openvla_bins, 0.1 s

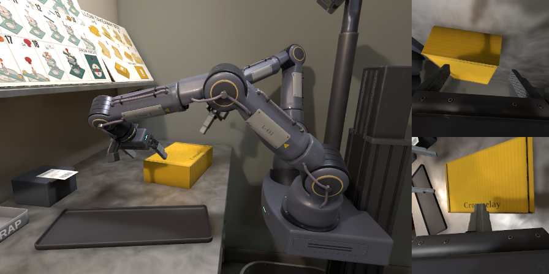R -9 -24 938, -53 84 -6, 24 22 94, 0. L -189 58 802, 31 53 79, -93 0 37, 110. Base. Camera 365, 3 -97 -24

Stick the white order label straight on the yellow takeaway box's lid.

121 128 134 123 126 122 0 117 132 115 129 117 156 162 128 128 128
